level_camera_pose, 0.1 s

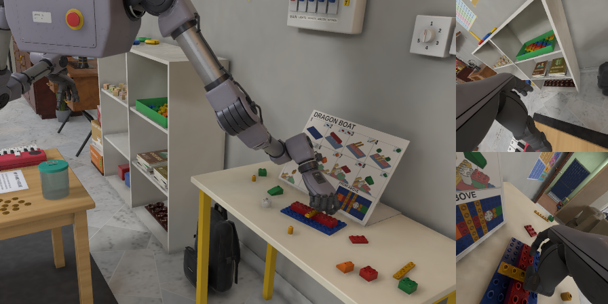R 326 611 1152, 2 100 -4, 57 -5 -82, 10, tips 15 29 109, 22 63 110, 5 43 74, -11 40 66, -27 37 59. L -644 429 1679, 0 100 0, -24 0 -97, 96, tips 15 12 123, 26 -105 124, 5 -106 125, -16 -106 122, -40 -102 103. Base. Camera 647, 2 34 94, 100 -5 0
R582653538502600496557495418010t500500500i500500500m500500500r500500500l500500500 L339607670500600500476500403096t500500500i500500500m500500500r500500500l500500500 B500500500

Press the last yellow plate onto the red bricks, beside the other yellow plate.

R582652538502600496557495418009t500500501r500500499
